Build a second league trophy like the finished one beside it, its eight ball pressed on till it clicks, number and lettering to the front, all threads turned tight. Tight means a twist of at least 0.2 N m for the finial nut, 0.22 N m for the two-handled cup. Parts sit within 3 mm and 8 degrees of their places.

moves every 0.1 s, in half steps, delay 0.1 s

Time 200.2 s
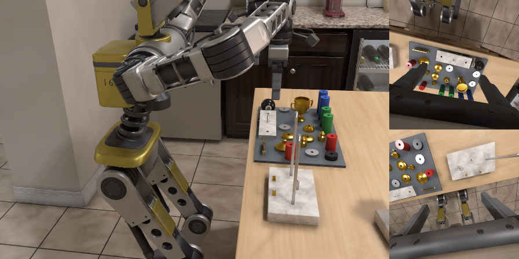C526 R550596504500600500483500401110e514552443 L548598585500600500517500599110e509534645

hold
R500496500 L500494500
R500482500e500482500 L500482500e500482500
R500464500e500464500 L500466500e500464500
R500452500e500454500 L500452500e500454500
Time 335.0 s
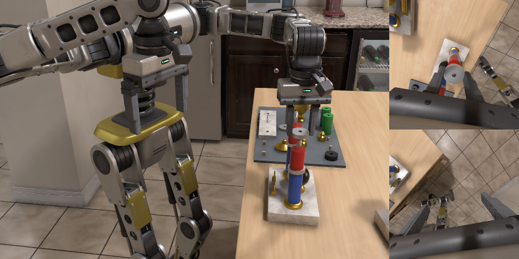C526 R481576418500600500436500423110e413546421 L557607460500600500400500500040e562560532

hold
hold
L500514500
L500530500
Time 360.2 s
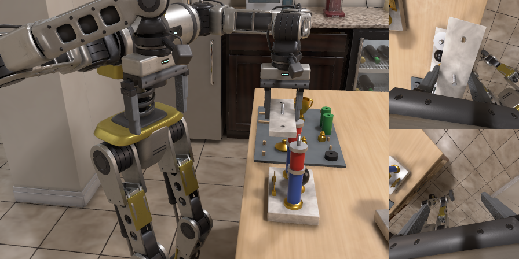C526 R481576418500600500436500423110e413546421 L550603475500600496402500517059e570560546

L520502505500502500500
L541508508
L546512509
L534510507
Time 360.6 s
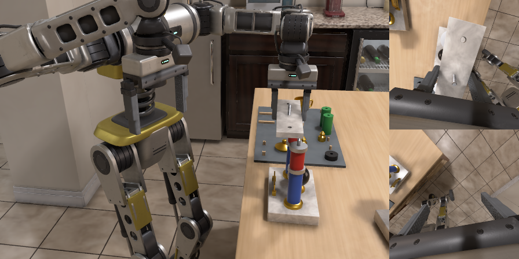C526 R481576418500600500436500423110e413546421 L556605476499600496402500518059e571561549

L521510503
L513510504
L509510502
L506514503
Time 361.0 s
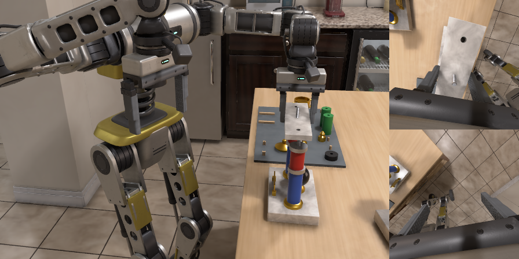C526 R481576418500600500436500423110e413546421 L560606477499600494402500519059e572562551

L503518503
L503520503
hold
L501512501
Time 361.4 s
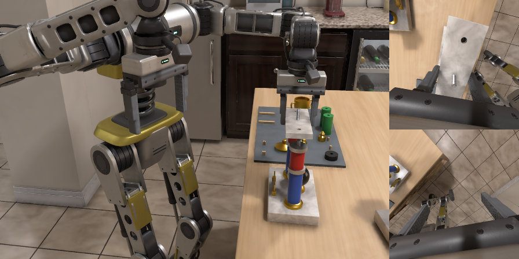C526 R481576418500600500436500423110e413546421 L560608477499600494402501519060e572563551

hold
hold
L500514500
L500530500
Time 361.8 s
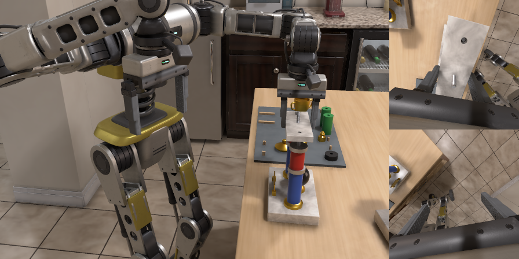C526 R481576418500600500436500423110e413546421 L560611477500600495402501518059e572564550

L500528500
L500524500499500501511
hold
hold
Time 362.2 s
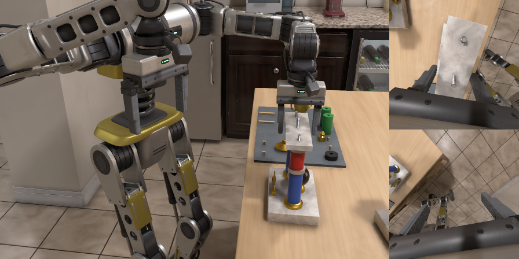C526 R481576418500600500436500423110e413546421 L560615477499600496402500518071e572566550

hold
hold
hold
L500488500
L500474503
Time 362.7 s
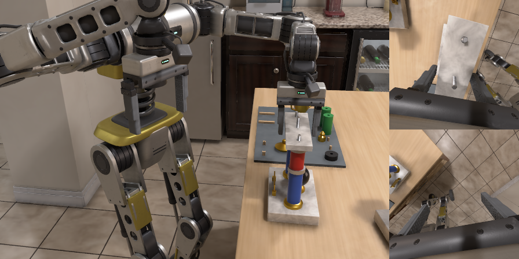C526 R481576418500600500436500423110e413546421 L560614477499600495402500518071e572566551

L500464503
L502462507
L508460532501490501500
L518462560503480500500
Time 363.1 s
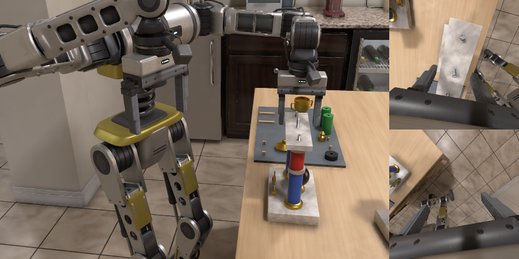C526 R481576418500600500436500423110e413546421 L561606480499600496401500516071e573562553

L526472584503474500500
L530486595503472500471
L534502596503472500500
L538516595503472500500
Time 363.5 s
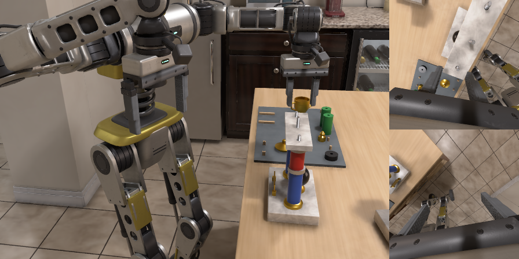C526 R481576418500600500436500423110e413546421 L567603499500600497400500496042e577561571

L542534587504472501500
L545546582503470500500
L544554576501470501500
L544558573501470501500
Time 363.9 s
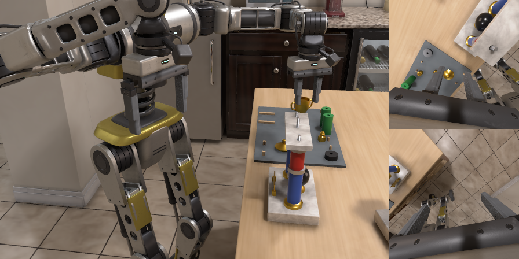C526 R481576418500600500436500423110e413546421 L577612517500600498404500474042e576565590

L544562570503470500500
L545564569501470499500
L544564567500470500500e480504557
L544566567500470500500
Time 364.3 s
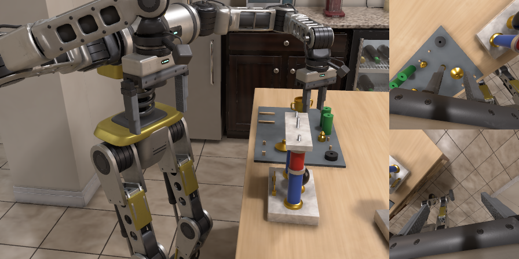C526 R481576418500600500436500423110e413546421 L586625532500600499412500453042e572568603

L544566567500470500500
L544566567501470501500
L544564567501470499500
L542562566501472499500
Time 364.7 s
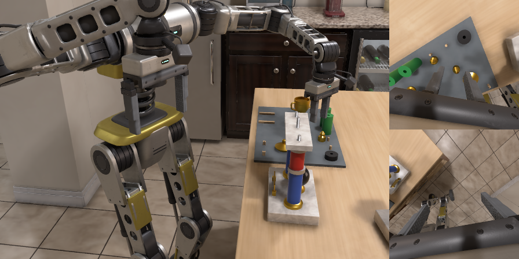C526 R481576418500600500436500423110e413546421 L596640546500600500425500434042e568569611

L538556559500474500500
L533546547500480500500
L520526526500488500500
L506508508
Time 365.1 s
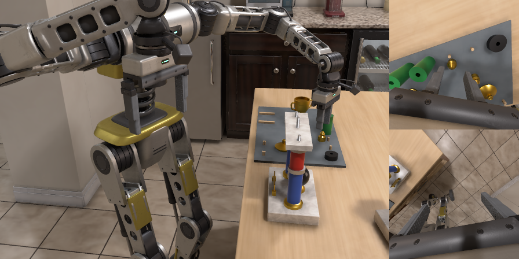C526 R481576418500600500436500423110e413546421 L603649556500600500435500424042e566571614

hold
hold
hold
L500524500
L500548500
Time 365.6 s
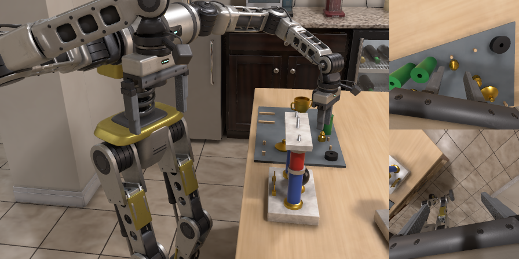C526 R481576418500600500436500423110e413546421 L603651556500600500436500424042e566571614

L500558500
L500552500
L500534500
L500514500
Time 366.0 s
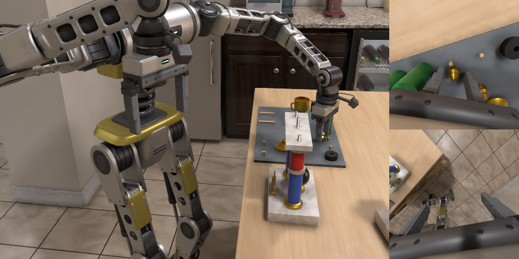C526 R481576418500600500436500423110e413546421 L603661556500600500435500424042e567575611

hold
hold
L500500500500500500491
hold
